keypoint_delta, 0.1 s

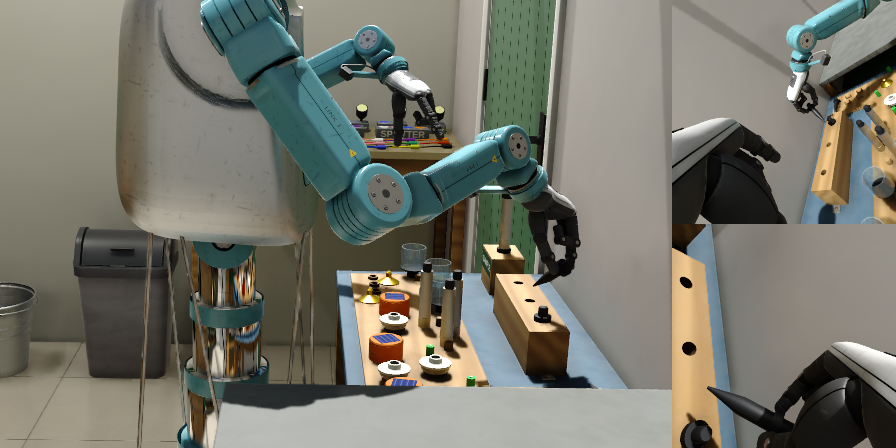R 374 471 1564, 21 95 -23, 78 -2 62, 12, tips 15 29 124, 15 66 125, 7 45 63. L 169 341 1948, 17 97 -20, -62 26 74, 72, tips 15 12 123, 15 -105 124, 6 -44 74. Base. Camera 1404, 1 26 97, 100 -3 0

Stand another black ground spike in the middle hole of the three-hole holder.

R501516546529490492508491481t501510497i501491498m500500500 L500500500500500500500500500t500500500i500500501m500500500
